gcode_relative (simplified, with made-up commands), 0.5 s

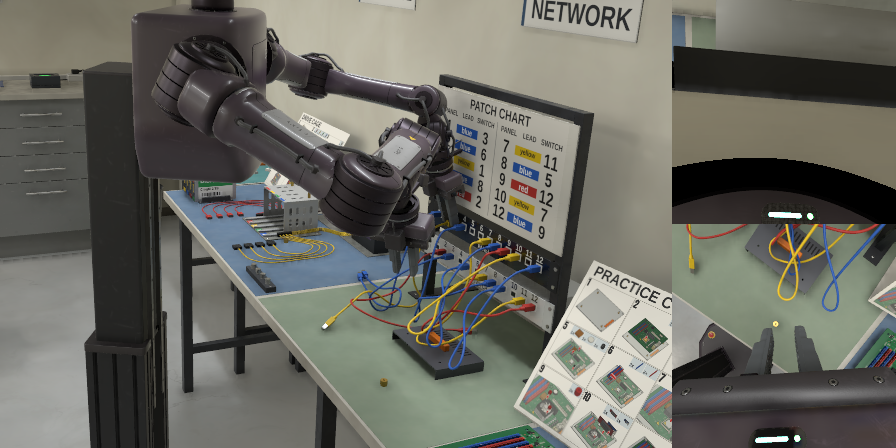R 411 36 264, 14 34 -93, 93 -38 0, 23. L 527 415 248, 29 15 -94, 47 -88 0, 23. Base. Camera 336 -1365 805, -4 95 -31, 100 6 4

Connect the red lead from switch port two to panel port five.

T2 G91 G1 X-42.7 Y-22.9 Z40.4 A0.1 B-0.2 C-0.3 S22.7
